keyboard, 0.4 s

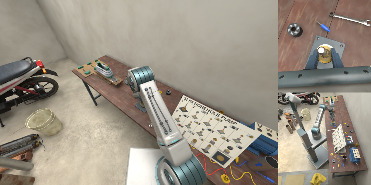R 41 704 575, 49 86 -15, -30 0 -95, 31. Base. Camera 794, 0 73 69, 100 0 0

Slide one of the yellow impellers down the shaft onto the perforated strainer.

> a9 r17 w3
